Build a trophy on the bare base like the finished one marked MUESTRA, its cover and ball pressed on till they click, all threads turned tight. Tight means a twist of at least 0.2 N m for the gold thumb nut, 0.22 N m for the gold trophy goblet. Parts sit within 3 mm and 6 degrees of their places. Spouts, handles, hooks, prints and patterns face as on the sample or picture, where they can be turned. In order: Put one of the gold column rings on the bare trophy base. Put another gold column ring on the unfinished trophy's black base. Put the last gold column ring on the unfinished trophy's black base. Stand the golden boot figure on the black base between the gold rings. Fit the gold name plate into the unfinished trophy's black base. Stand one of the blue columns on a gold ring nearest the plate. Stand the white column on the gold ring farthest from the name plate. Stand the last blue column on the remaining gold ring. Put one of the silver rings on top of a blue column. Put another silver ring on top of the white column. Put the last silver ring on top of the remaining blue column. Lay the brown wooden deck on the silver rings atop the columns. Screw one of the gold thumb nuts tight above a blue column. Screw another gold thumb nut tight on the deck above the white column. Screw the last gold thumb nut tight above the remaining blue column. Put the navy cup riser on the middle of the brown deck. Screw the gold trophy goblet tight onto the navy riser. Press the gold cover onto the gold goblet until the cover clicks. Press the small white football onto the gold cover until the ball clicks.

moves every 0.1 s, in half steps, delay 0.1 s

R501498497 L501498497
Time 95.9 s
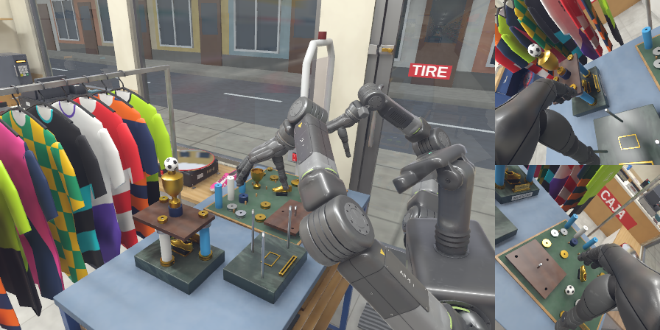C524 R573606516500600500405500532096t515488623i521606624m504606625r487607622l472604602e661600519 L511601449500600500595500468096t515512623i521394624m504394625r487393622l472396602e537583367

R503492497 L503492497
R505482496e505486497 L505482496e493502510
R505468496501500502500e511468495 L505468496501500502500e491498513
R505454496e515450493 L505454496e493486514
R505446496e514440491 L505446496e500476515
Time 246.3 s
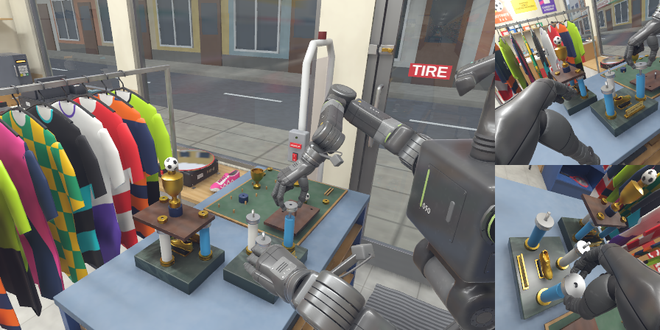C524 R533627463500600499402500481033t516522624i524570625m506570625r489543556l478542551e583568543 L517617380509582556565538434096t515512623i521394624m504394625r487393622l472396602e590623307

R501534502
R501530502
R503520501
R503510501e499498498
hold
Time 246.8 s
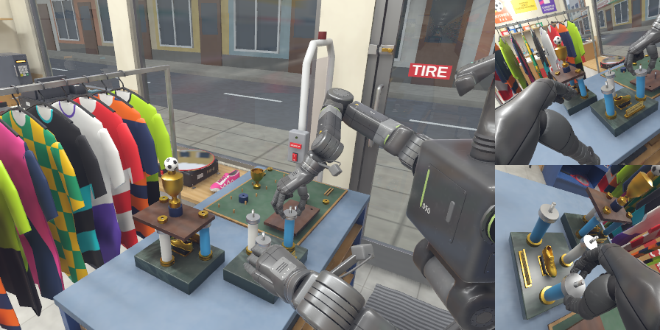C524 R533633463500600499402500481033t516522624i524570625m506570625r489543556l478542551e582570543 L517617380509582556565538434096t515512623i521394624m504394625r487393622l472396602e590623307

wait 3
Rt500510498i499495499m500496499
Rt500501500i500499500m500499500
Rt500499500i500501500m500501500
Rt500499500i500502500m500502500
Rt500498500i500502500m500502500
R503496501t500498500i500503500m500503500
R502484499t499496500i500505500m500504500r500498504l500499503
R502468499m500504500r500499503
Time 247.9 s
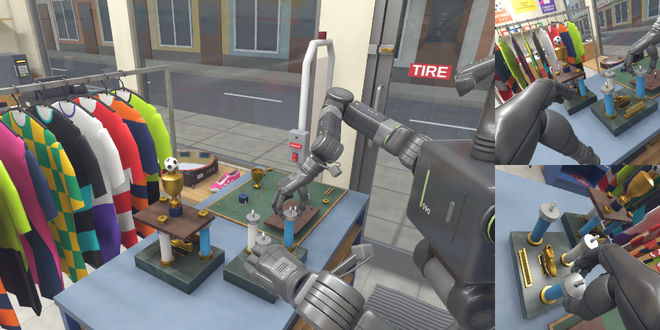C524 R533633463500600499402500481040t516519624i524574625m506574625r489543556l478542551e582569543 L517617380509582556565538434096t515512623i521394624m504394625r487393622l472396602e590623307

R502460499t499498500i499502500r500498506l501498506
R503460501r500500504
R503474501r500500504l500500503
R501488502r500500502l500500502
Rr500500502
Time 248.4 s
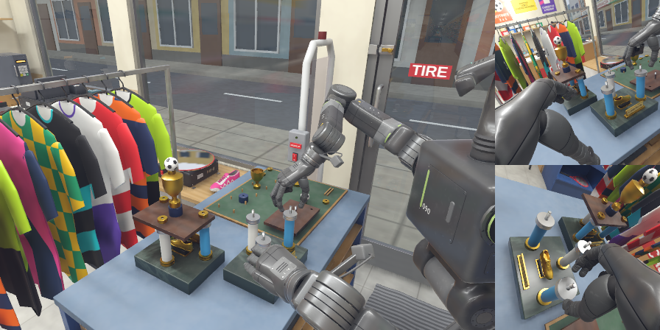C524 R533626463500600499402500481046t515516624i523577625m506577625r490541563l478540558e583567543 L517617380509582556565538434096t515512623i521394624m504394625r487393622l472396602e590623307

Rl501500501
Rr500499501l501500501
Rt500499500i500503500m500501500
Rt500487501i500517498m500509500r500500504l500499502
Rt499468497i499532494m500524498r499509529l501498514
Rt499457487i498540487m499540490r497544548l497520540
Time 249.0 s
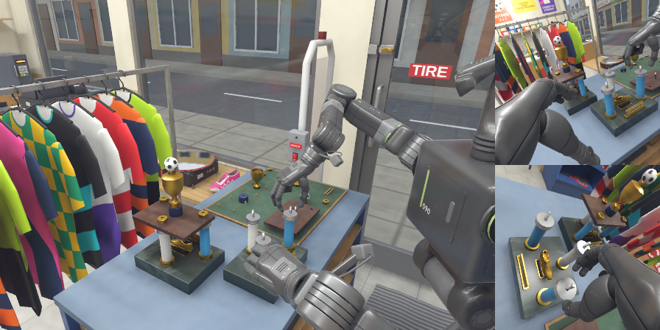C524 R533626463500600499402500481063t515508625i524588625m506583625r490540568l479538561e583567543 L517617380509582556565538434096t515512623i521394624m504394625r487393622l472396602e590623307

Rt499463482i498533485m498537486r495582534l492562538
Rt499479486i499520488m498523489r499571510l488583507
Rt501492491i499509493m499514491r500540493l493559486
Rr502517492l500524484
Rt501499499l501508491
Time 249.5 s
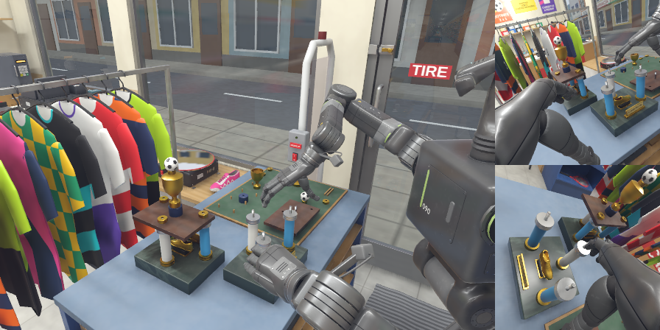C524 R533626463500600499402500481096t515464607i521629607m504628610r487623609l468619590e583567543 L517617380509582556565538434096t515512623i521394624m504394625r487393622l472396602e590623307

R503494505500502500500t500502502m499500500r500501500l502502498
R503484512500506500500t500503503i500498502m500498502
R504490531500514500500t500501501r500498502
R505512553500524500500t500501501m500499500
R508534574500532500500t500507505i500496503m500498501e532526531
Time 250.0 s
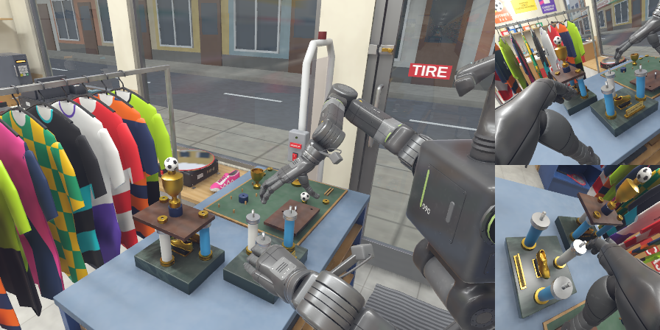C524 R533625467500600499401500487096t515466608i521628609m504629610r488627608l470622587e586568546 L517617380509582556565538434096t515512623i521394624m504394625r487393622l472396602e590623307

R508544580500536500500t500501500i500499500m500499500e535528532
R509544582501538502500t500504503i500497502m500498502e537528533
R512546583502538499500t500498499i500500501
R515544581502538499500t500501501i500499501m500501500
R517544580502538499500t500498499i500501500m500501500
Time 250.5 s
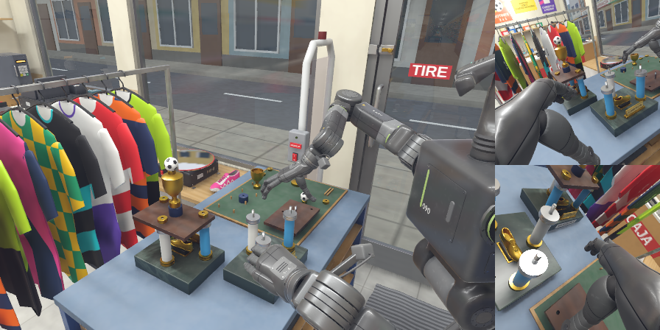C524 R535636486500600499402500517096t515469611i521625611m504626611r488627608l470622587e596576553 L517617380509582556565538434096t515512623i521394624m504394625r487393622l472396602e590623307

R520546581502538499500t500498499m500500501
R523546582502538499500m500499501
R524544577500536500500
R523542573501536502500
R520540561502530499500
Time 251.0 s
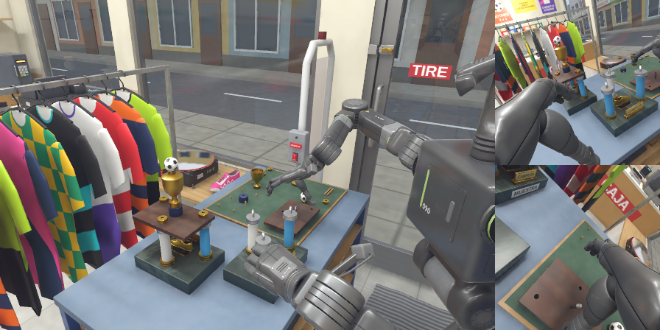C524 R539647506500600499412500547096t515467610i521626611m504627612r488627608l470622587e607585559 L517617380509582556565538434096t515512623i521394624m504394625r487393622l472396602e590623307

R514534540502520499500
R507522521502510499500
hold
hold
hold
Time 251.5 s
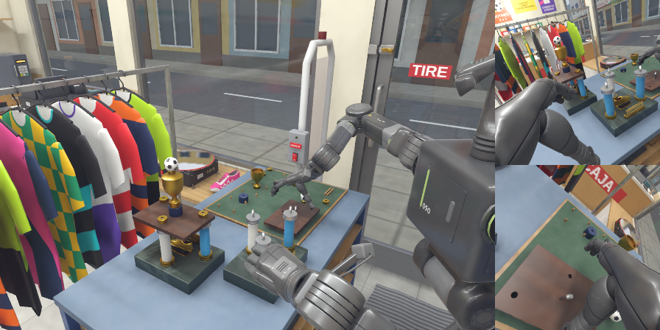C524 R542653513500600500419500558096t515467610i521626611m504627612r488627608l470622587e609588560 L517617380509582556565538434096t515512623i521394624m504394625r487393622l472396602e590623307

hold
hold
hold
R499498498
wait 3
R504512498
R504526498
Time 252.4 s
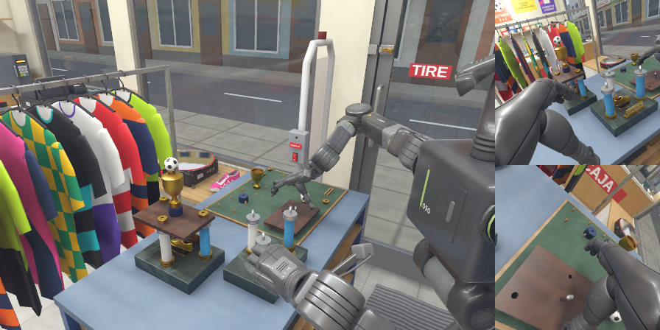C524 R542654513500600500419500558096t515467610i521626611m504627612r488627608l470622587e609588560 L517617380509582556565538434096t515512623i521394624m504394625r487393622l472396602e590623307

R506542499
R504548500e493522499 Le502500499
R504550500
R502546499
R502538499
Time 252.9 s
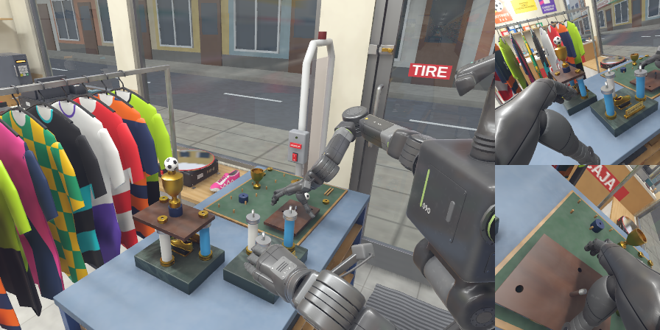C524 R542665513500600500419500558096t515467610i521626611m504627612r488627608l470622587e606592560 L517617380509582556565538434096t515512623i521394624m504394625r487393622l472396602e590623307

R502530499
R502518499
hold
hold
hold
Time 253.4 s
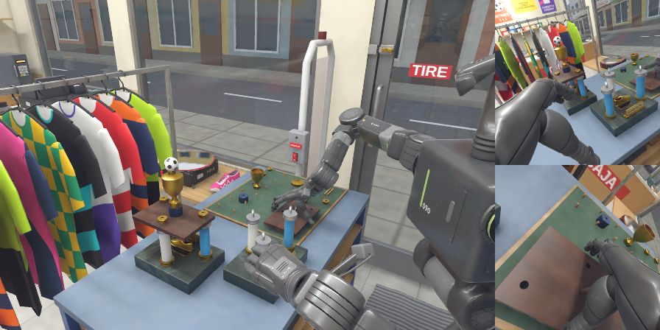C524 R543670513500600500419500558096t515467610i521626611m504627612r488627608l470622587e605593559 L517617380509582556565538434096t515512623i521394624m504394625r487393622l472396602e590623307

Rt500506504i500493505m500494504r500494505l501495506
R500498500t500510507i500487509m500489508r500488509l502490510
Rt500511507i500487509m500488508r500487509l501489510
Rt500503504i500494505m500492506r500494504l500496504
Rt500501500i500498500m500502497r500499500
Rt500503500i500498499m500504496r500499500
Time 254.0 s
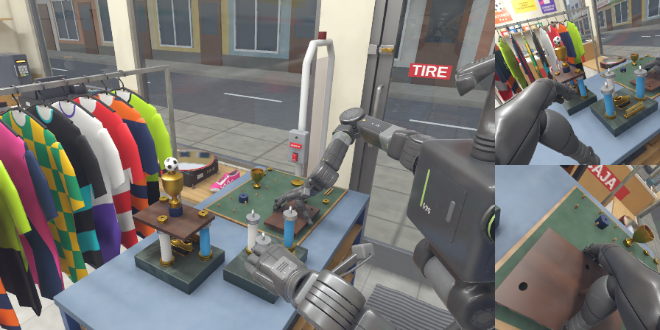C524 R542669513500600500419500558096t515472615i521618618m504617620r488616616l472612597e605593559 L518617380509582556565538434096t515512623i521394624m504394625r487393622l472396602e590623307

Rt500510504i500493503m500498500l500496503
Rt499509504i500492504m500495503r500499500
Ri500489505r500497501
Rt498508503
Rt498509503i500488505m500495502
Rt498509503
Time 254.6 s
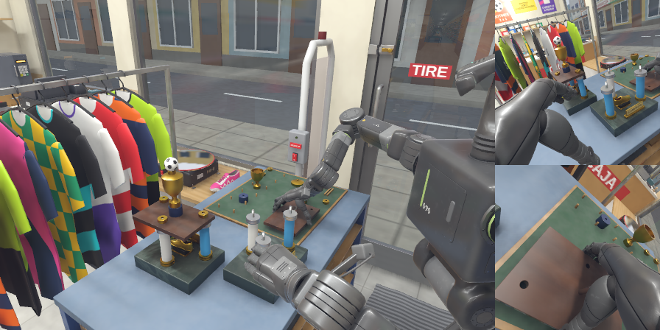C524 R542669513500600500419500558096t516477617i521619617m504618619r487618615l472608600e605593559 L518617380509582556565538434096t515512623i521394624m504394625r487393622l472396602e590623307

Rt497509503i500486506m500494502
Rt497509503i500485506m500493502r501495502
Rt497510503m500492502
Rt497511503i500484506
Rt497512504i500483506
R502498499
R502482499t496514505i500482507m500491503r500494502
R502460499
R500426500t497517505
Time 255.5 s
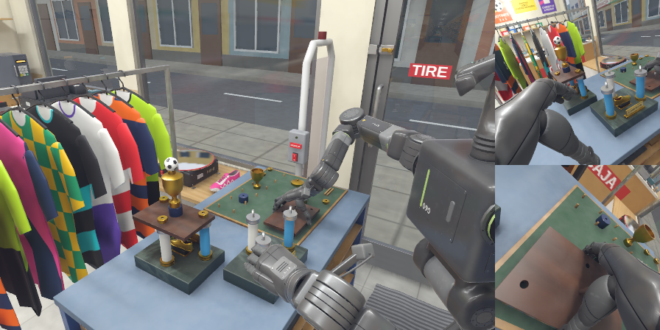C524 R542668513501600500419500558096t515477617i521618617m504617619r488617615l472608600e606592560 L517617380509582556565538434096t515512623i521394624m504394625r487393622l472396602e590623307

R500398500
R502382499
R501374497
R498374492500500500500e507468501
R492378484t498516505
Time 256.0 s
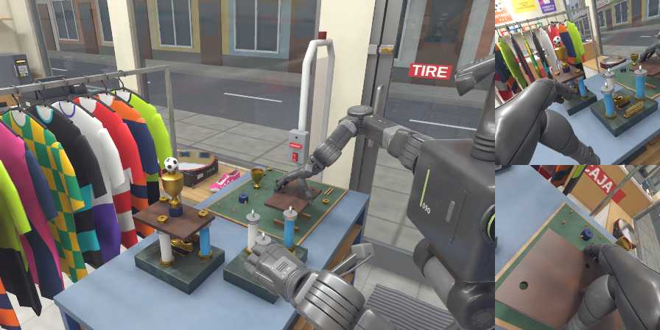C524 R542643513500600500419500558096t515477617i521618617m504617619r488617615l472608600e611588561 L518617380509582556565538434096t515512623i521394624m504394625r487393622l472396602e590623307

R483382468
R474394448
R462424423e414434456
R453456403500498500500t498515505i499482506r501494503e399432439
R448484392e393444426
